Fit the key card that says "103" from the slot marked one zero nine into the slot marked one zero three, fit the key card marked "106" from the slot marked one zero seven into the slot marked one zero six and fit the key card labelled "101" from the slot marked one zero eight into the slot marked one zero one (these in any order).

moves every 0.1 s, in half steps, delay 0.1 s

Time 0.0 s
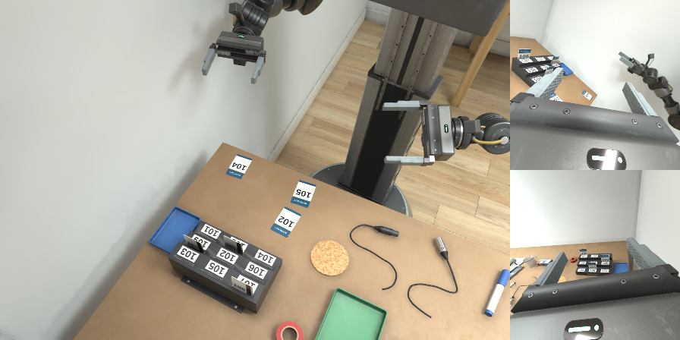C554 R474648428475507403403497525110e529661542 L558653386401507509506464593110e673664418

hold
B504500500
B515500500
B530500499
B544500498
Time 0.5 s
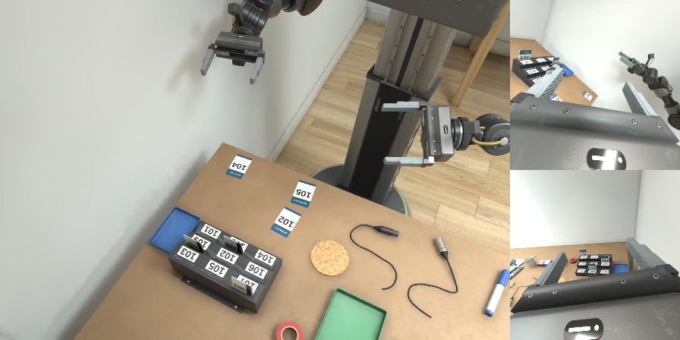C554 R472648427475506403403497525110e528661540 L557653384401507509506465593110e672664416

B554500498
B561500498
B563500498
B559500498
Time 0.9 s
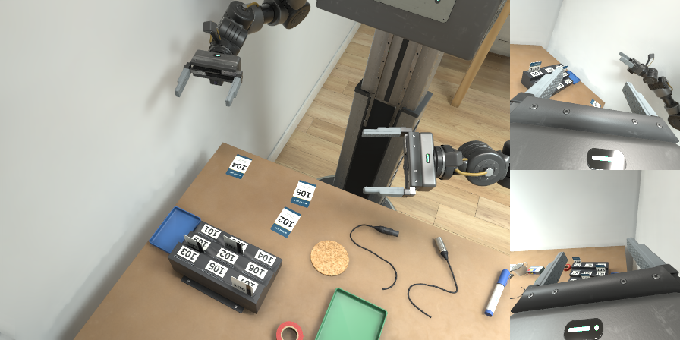C554 R457648407474507404403497526110e516661523 L542654364401507510507464593110e659664399

B550500499
B540500499
B527500499
B512500499
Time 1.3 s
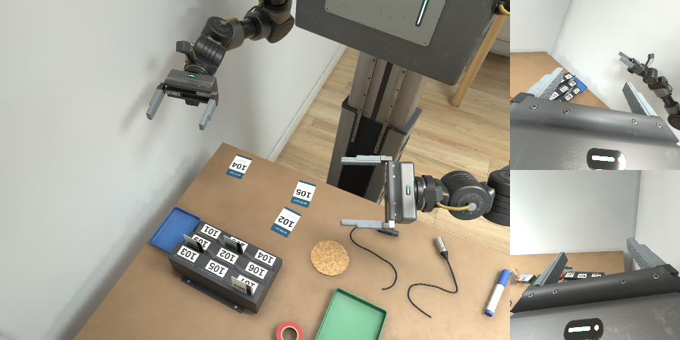C554 R445649391474507404403497526110e503661506 L530654348401507510507464593110e646664381

hold
hold
hold
hold
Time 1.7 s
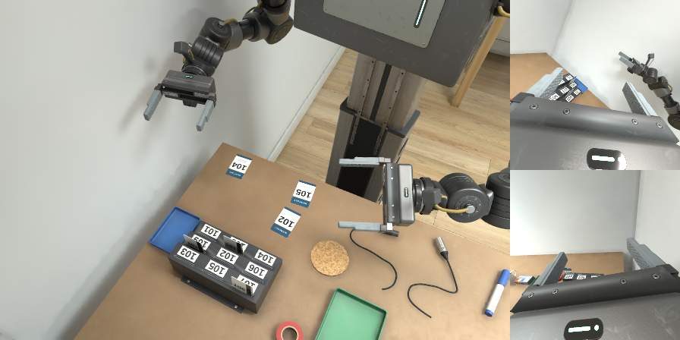C554 R445648391474507404404497526110e501661504 L530653348401507511507464593110e644664378

hold
hold
hold
hold
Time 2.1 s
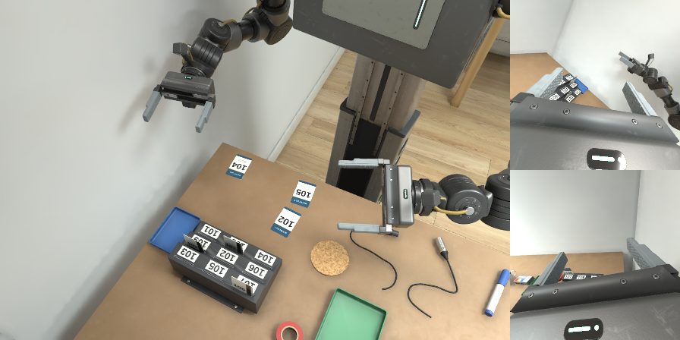C554 R445649391474507404404497526110e501661504 L529654347401507510507464593110e644664378

R502502501 L502502501
R498514499e500514500 L499514497e500514500
R499528497e500530500 L499528497e500530500
R500542500e500542500 L500542500e500542500
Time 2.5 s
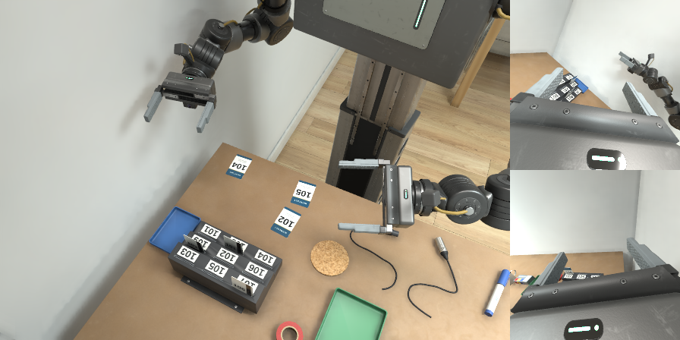C554 R445650391474507404404497526110e502661504 L529655348401507510507464593110e644664379

R500552500e504544499 L499552502e501544503
R499554502e504544499 L499552502e501544504
R500548500e502544501 L500548500e499544502
R500544500e502544501 L501546498e499544502
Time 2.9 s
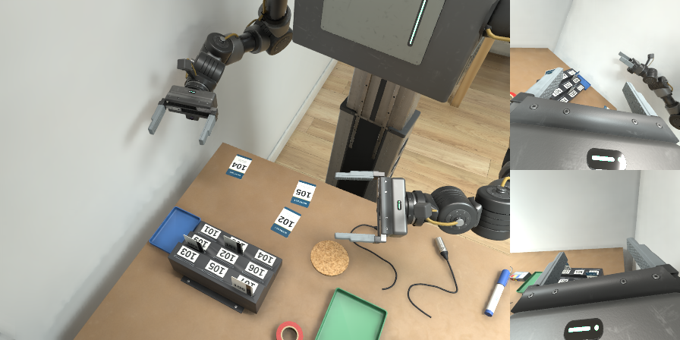C554 R445661391474507404404497526110e502670504 L529665348401507510507464593110e644673379

R500544500e500544500 L500546500e500544500
R500544500e500544500 L500544500e500544500
R500540500e498544499 L500540500e501542498
R500542500e500544500 L500540500e500542500
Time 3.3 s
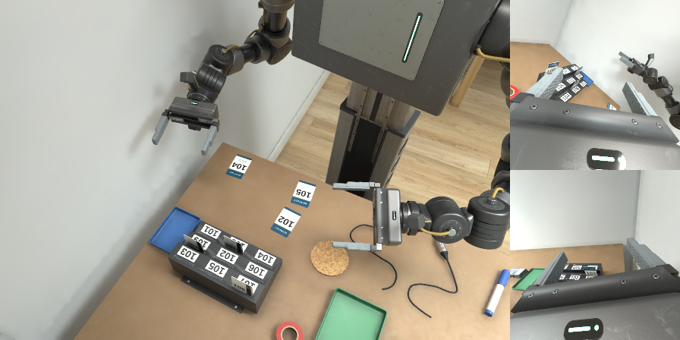C554 R445670391474507404404497526110e502679504 L529675348401507510507464593110e644682379

R500544500e500544500 L500544500e500544500
R500544500e499544502 L500544500e500544500
R500538500e497544501 L500538500e501544498
R500528500e493540502 L500526500e500542494
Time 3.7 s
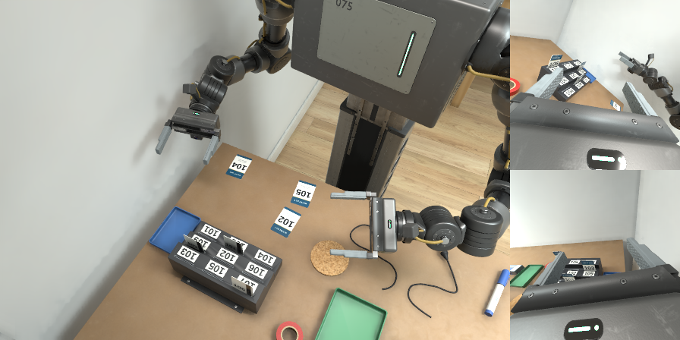C554 R445678391474507404404497526110e502688504 L529683348401507510507464593110e644691379

L500514500
hold
hold
hold
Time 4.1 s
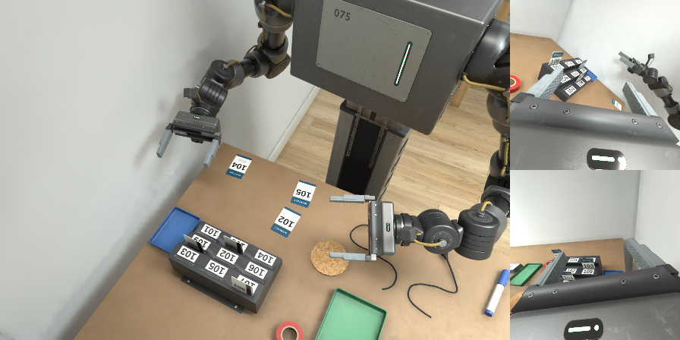C554 R445681391474507404404497526110e501693504 L529686348401507510507464593110e644696378

hold
L487496494494502494469
L470492488488506485500
L453488482484510478500
L445490477482510473460
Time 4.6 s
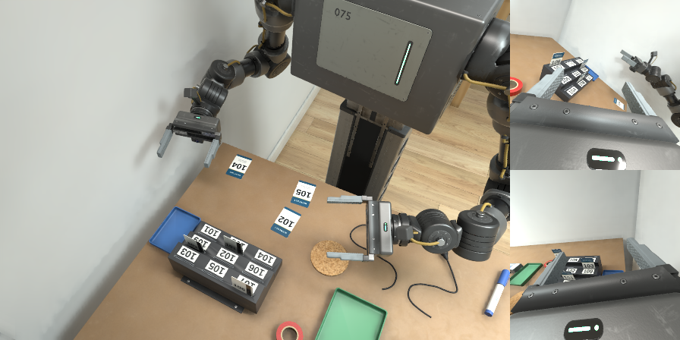C554 R445681391474507404404497526110e501693504 L526685347401512512507468594100e641697373

L441490474479512469463
L441492474479512469500
L441496474479514469500
L443500474478516471469e416442363
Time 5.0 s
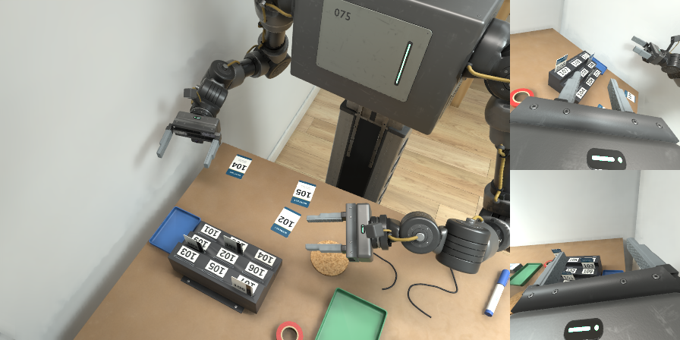C554 R445681391474507404404497526110e501693504 L515683342407533516510479597049e627694347

L443504474478516471500e424422364
L446510473481518470500e423410374
L446514473483518471500e418406394
L446518473483520471500e415404409
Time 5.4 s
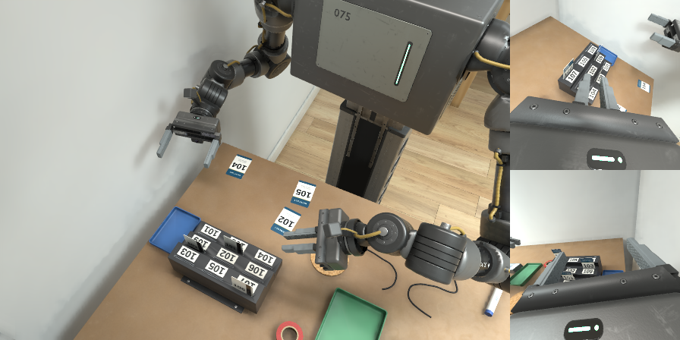C554 R445681391474507404404497526110e501693504 L503684337418553520518491598018e610680321

L445522475483520471500e413406428
L445526475483522471500e409406443
L445530475484522471500e409406456
L447534475486522474500e409410471
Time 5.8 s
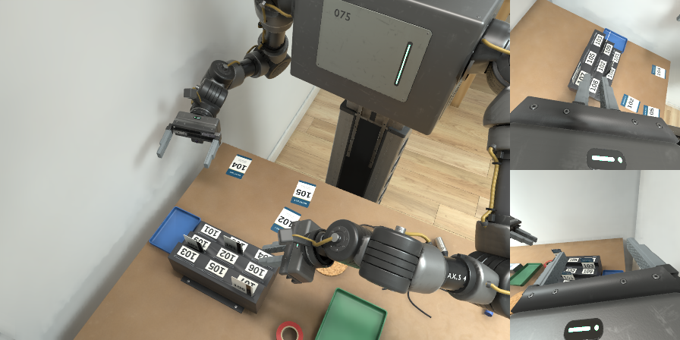C554 R445681391474507404404497526110e501693504 L491689331434571523531498595018e592662306

L455532478487520476500e415420483
L462526481488516479500e424432495
R502500501 L472520484491512484500e439448500
L480514489495508490500e459464503
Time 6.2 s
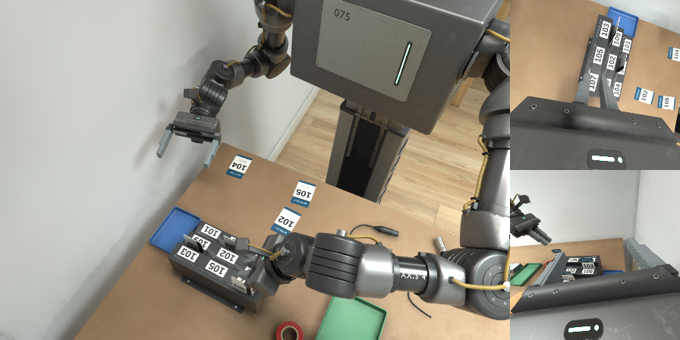C554 R445681391474507404404497526110e501693504 L482695327451584524544500590018e575645302

L489508494498504495500e477476500
Le490484499
hold
L501500498
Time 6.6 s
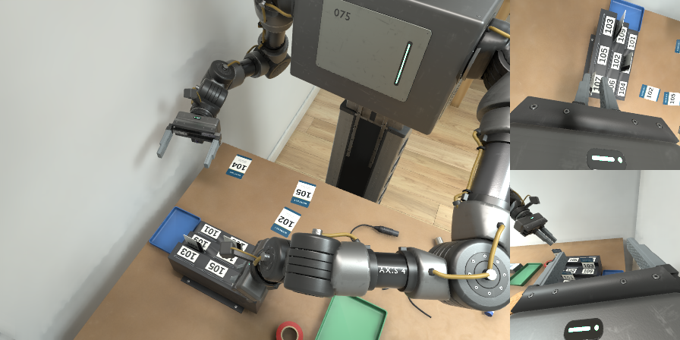C554 R445681391474507404404497526110e502693504 L479697325456587524547500588018e569639302

hold
L500500500
hold
hold
L502520501498500499500
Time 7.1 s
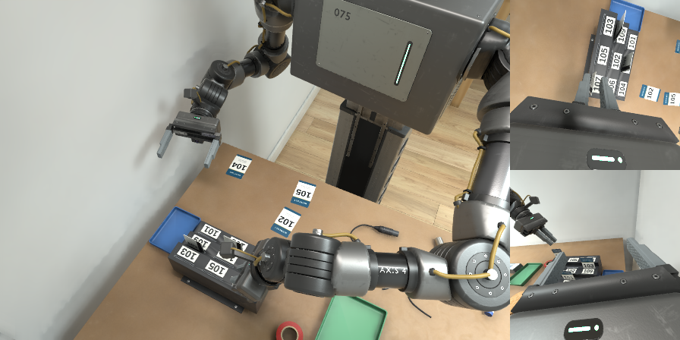C554 R445681391474507404403497526110e502693504 L479697325456586524547500588018e570639302

L502542501
L501556503
L500554500
L500544500
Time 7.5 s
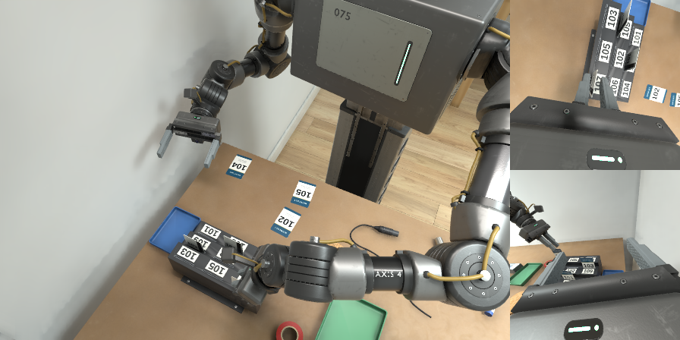C554 R445681391474507404404497526110e502693504 L479705325456587523547500588018e570643303

L500532500
L500518500
hold
hold
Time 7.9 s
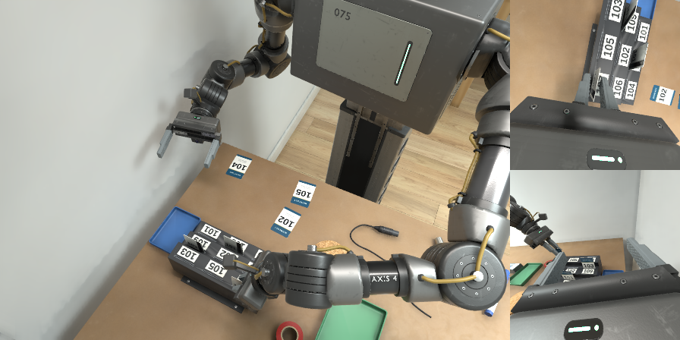C554 R445681391474507404404497526110e502693504 L479711325456587523547500588018e570646304

hold
L500500500500500500482
hold
hold
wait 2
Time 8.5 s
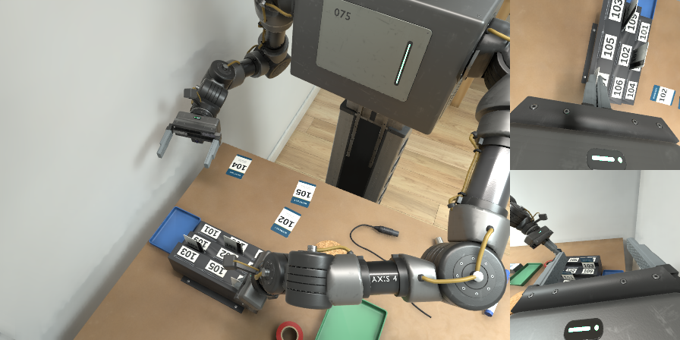C554 R445681391474507404404497526110e502693504 L479711325456587523547500588000e570646304

hold
L500498500
L500496500
L500488500
L500474500
L500460500
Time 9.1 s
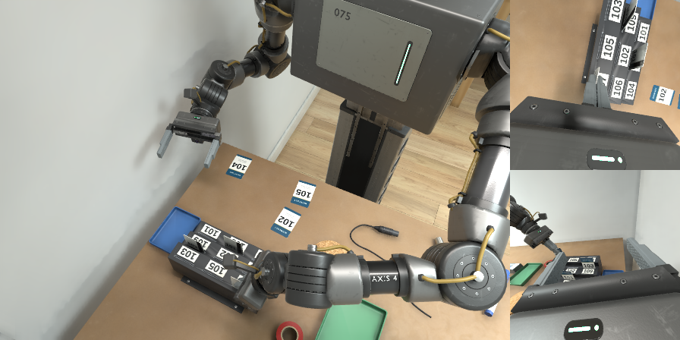C554 R445681391474507404403497526110e502693504 L479710325456587523547500588000e570646304

L500452500
L509454518
L524462546
L533488558
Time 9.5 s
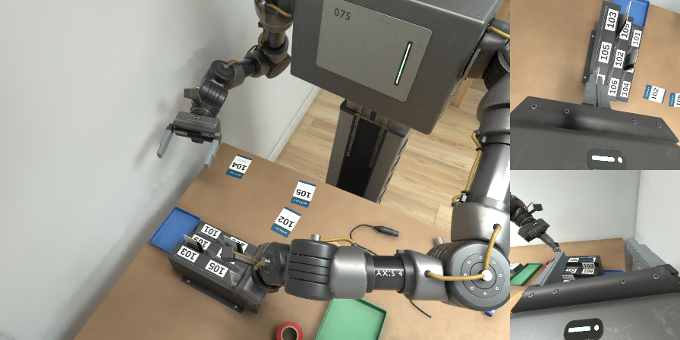C554 R445681391474507404403497526110e502693504 L479702326456587523547500588000e570642302

L526528547
L517550529
L507542511
L502524501
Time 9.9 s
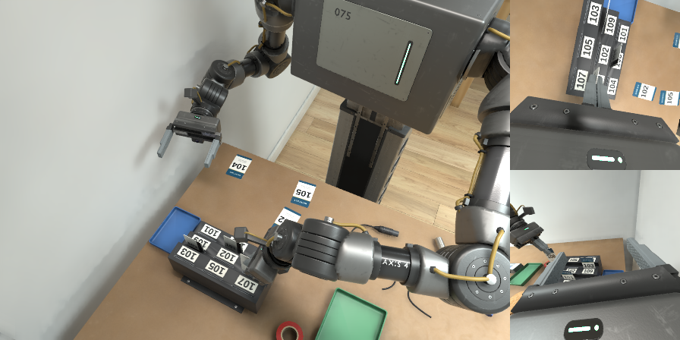C554 R445681391474507404403497526110e502693504 L485704336456587523547500588000e573646303

hold
hold
hold
hold
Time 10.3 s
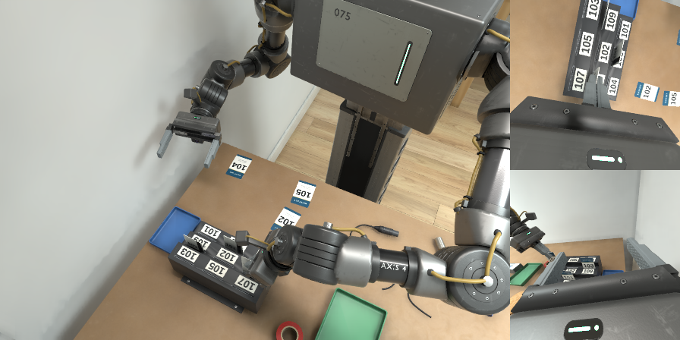C554 R445681391474507404403497526110e502693504 L485708336456587523547500588000e574648304

hold
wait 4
L500502500
L498506499
L499510502
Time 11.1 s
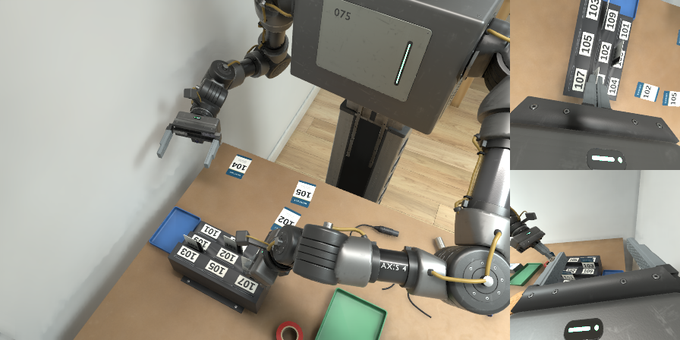C554 R445681391474507404403497526110e502693504 L485708336456587523547500588000e574648304

L499510502
L500510500
L500510500
hold
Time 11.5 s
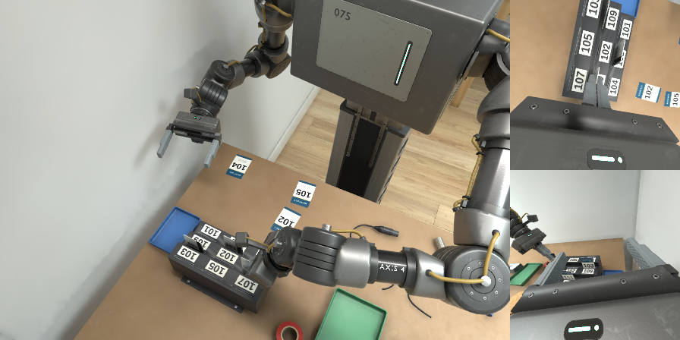C554 R445681391474507404404497526110e502693504 L485710336456587523547500588000e574649304

L500502500
hold
hold
L500512500
L500522500
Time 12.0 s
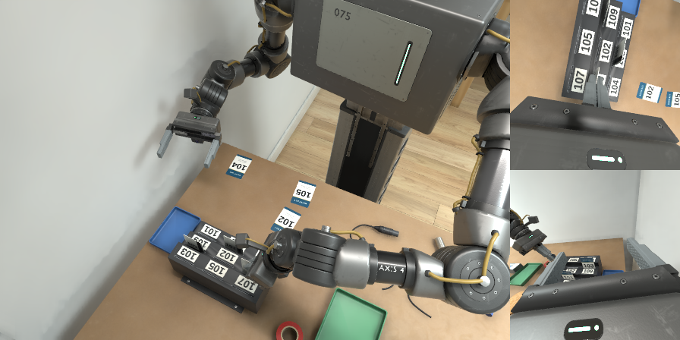C554 R445681391474507404404497526110e502693504 L485711336456587523547500588000e574650304

L502528501
L502526501
L500520500
L500512500500500500518
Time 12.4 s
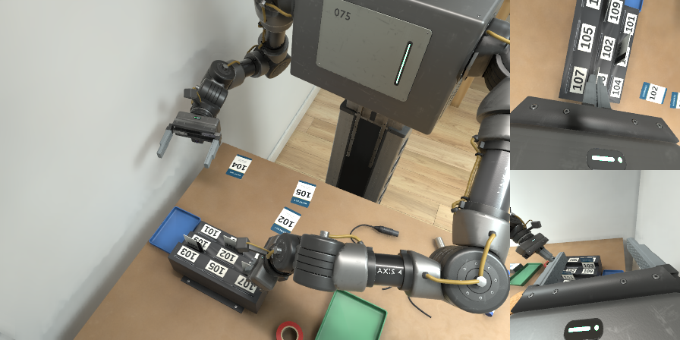C554 R445681391474507404404497526110e502693504 L485715336456587523547500588000e575652305

hold
hold
hold
hold
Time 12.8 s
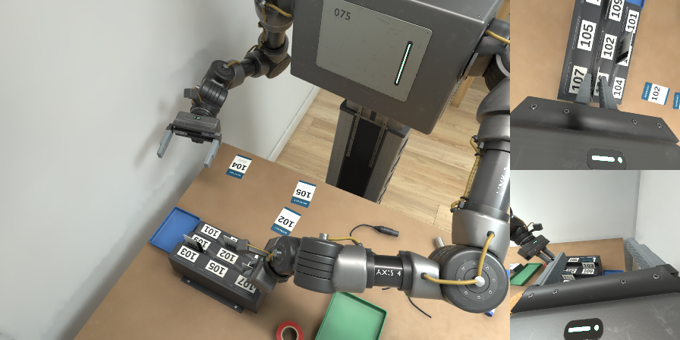C554 R445681391474507404403497526110e502693504 L485717336456587523547500588018e575653306

L500500500
hold
hold
L500466500
L496434505
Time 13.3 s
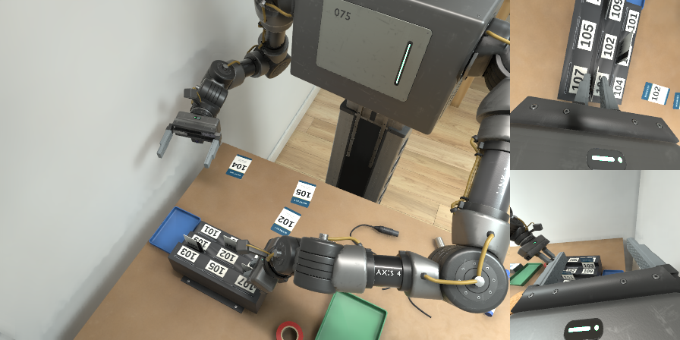C554 R445681391474507404403497526110e502693504 L485717336456587523547500588018e575653306

L482428528
L465450558
L452478579
L448504584
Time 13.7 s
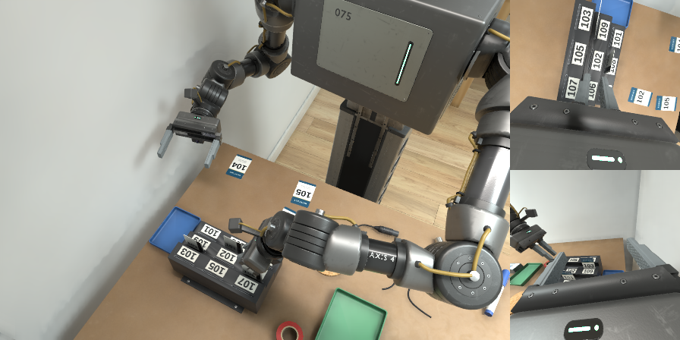C554 R445681391474507404404497526110e502693504 L480704343456587523547500588018e569647305

L459540569
L474564546
L488568521
L496554505
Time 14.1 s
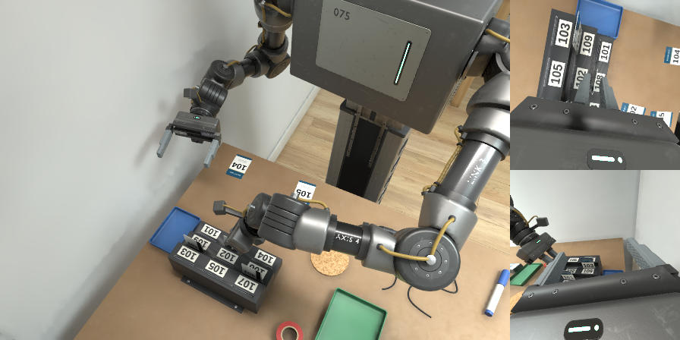C554 R445681391474507404404497526110e502693504 L472713356456587523547500588018e559651314

L501540498
L501528498
L500516500
L500506500
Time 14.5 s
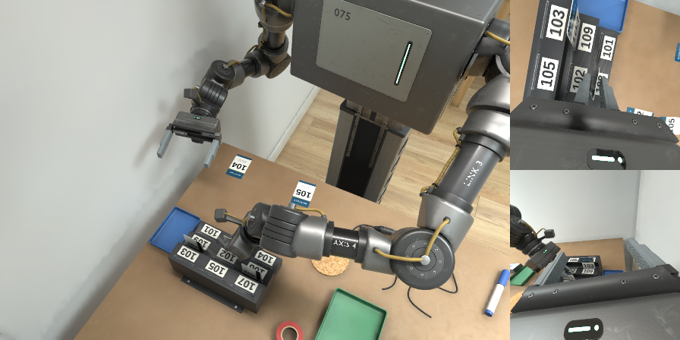C554 R445681391474507404403497526110e502693504 L472721356456587523547500588018e560656316

hold
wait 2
L500500500500500500482
hold
hold
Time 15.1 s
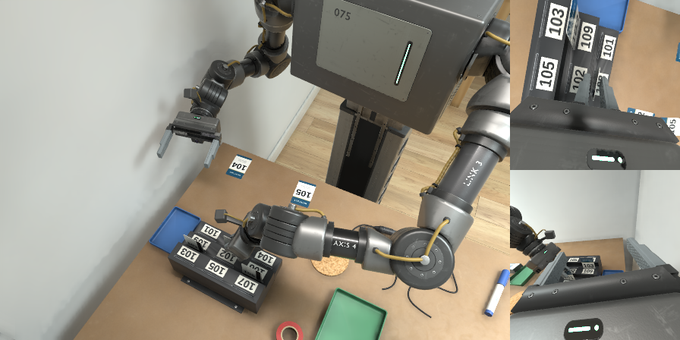C554 R445681391474507404403497526110e502693504 L472721356456587523547500588018e560657317

hold
hold
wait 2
L500496500
L500488500
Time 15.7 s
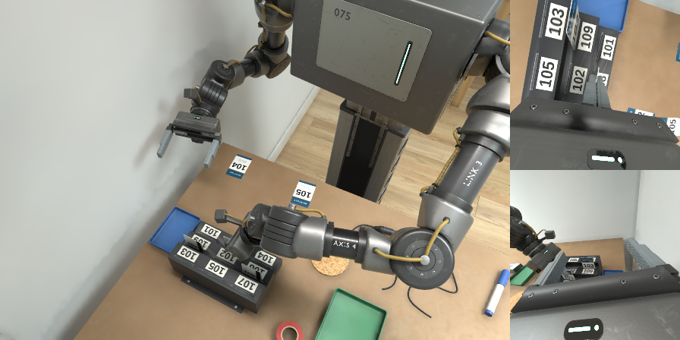C554 R445681391474507404403497526110e502693504 L472721356456587523547500588000e560657317

L500474500
L500462500
L500452500
L490448505e482478498
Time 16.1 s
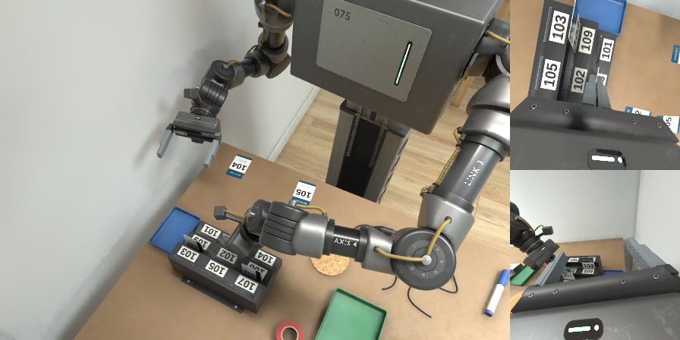C554 R445681391474507404403497526110e502693504 L472717356456587523547500588001e559654315

L469444517
L445456532
L425476540
L427504540
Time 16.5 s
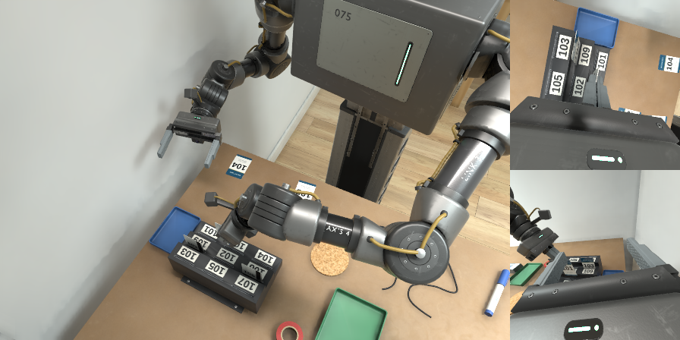C554 R445681391474507404404497526110e502693504 L467706359456587523547500588000e552649317

L443524531
L466532518
L487528506
L498518499
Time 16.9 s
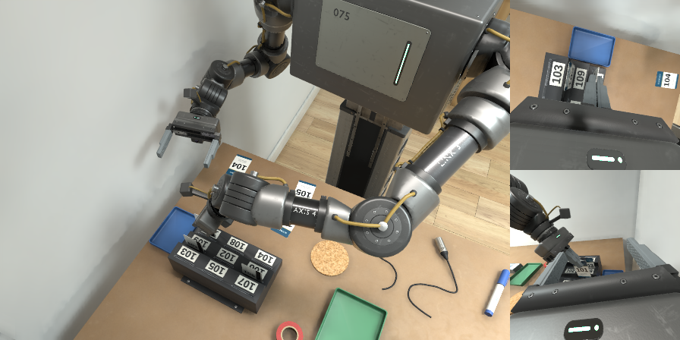C554 R445681391474507404404497526110e502693504 L454710366457587524547500588000e542647327

L501508498
hold
hold
hold
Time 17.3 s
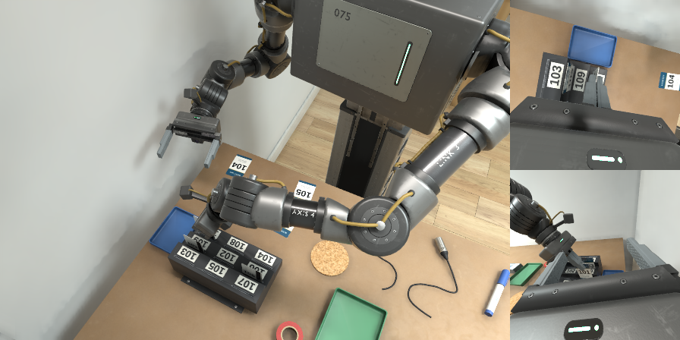C554 R445681391474507404403497526110e502693504 L454712365456587523547500588000e542648327

hold
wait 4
L500504500
L500506500
L501508503
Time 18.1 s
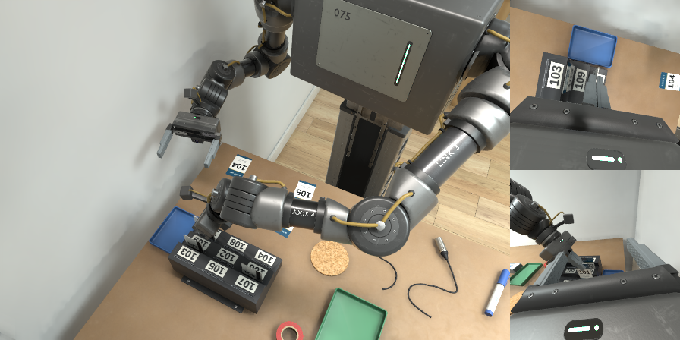C554 R445681391474507404403497526110e502693504 L454712365456587523547500588000e542648327

L501508503
L500512500
L501512498
hold
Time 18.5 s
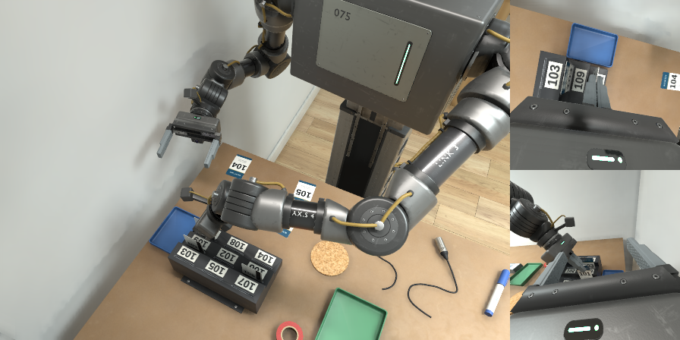C554 R445681391474507404404497526110e502693504 L454715366456587523547500588000e542649328

L500502500
hold
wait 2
L500510500
L501522498
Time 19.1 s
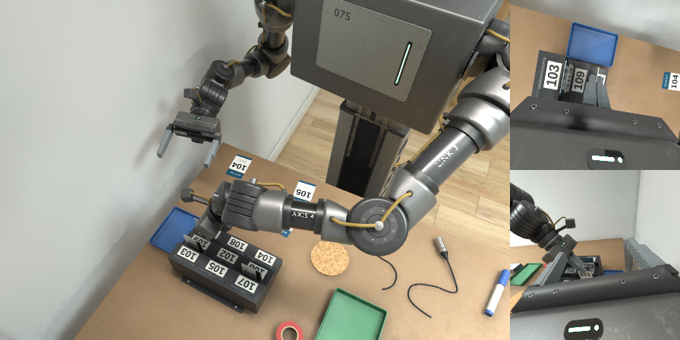C554 R445681391474507404403497526110e502693504 L454715366456587523547500588000e542650328

L502528501
L500526500
L500520500
L503512499500500500518
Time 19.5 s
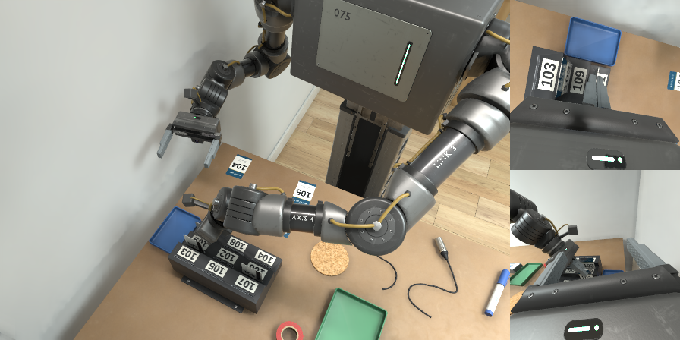C554 R445681391474507404404497526110e502693504 L454720366456587523547500588000e542652329

L500504500
L500502500
hold
hold
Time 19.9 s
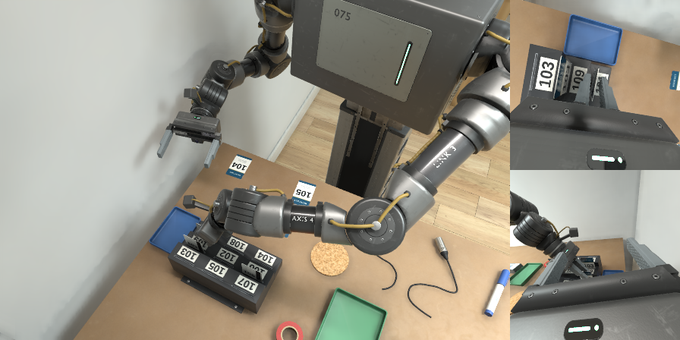C554 R445681391474507404403497526110e502693504 L454722366456587524547500588018e542653330

hold
hold
hold
L500470500
L501438498
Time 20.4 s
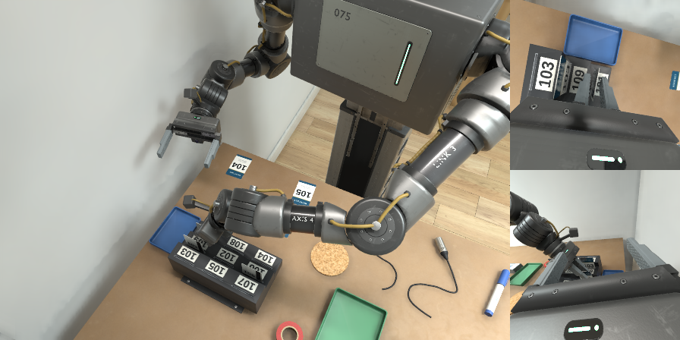C554 R445681391474507404403497526110e502693504 L454721366456587523547500588018e542653330

L498418495
L495418490
L484434471
L472456452
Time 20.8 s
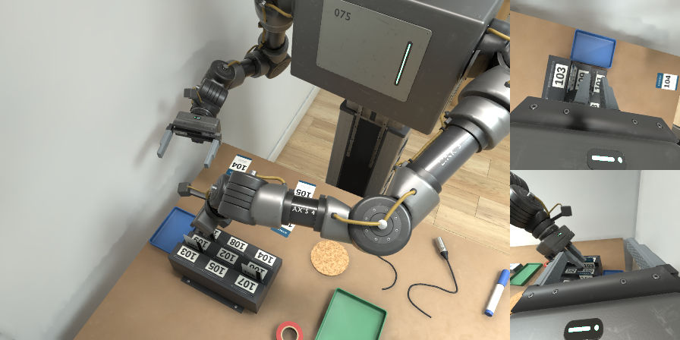C554 R445681391474507404403497526110e502693504 L453706364456587523547500588018e541646326

L472504452
L479542463
L490562480
L498558493
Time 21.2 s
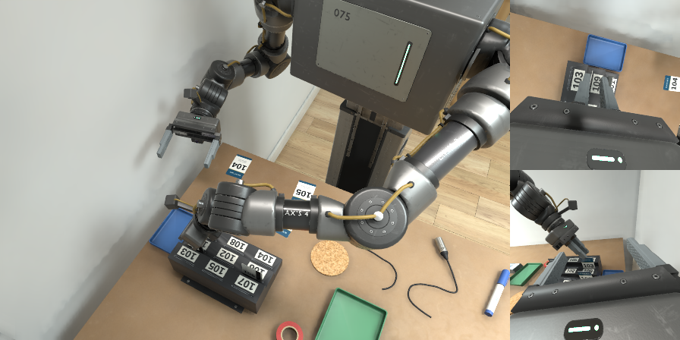C554 R445681391474507404404497526110e502693504 L449708355456587524547500588018e538641326

L500544500
L502532501
L500518500
L501508498
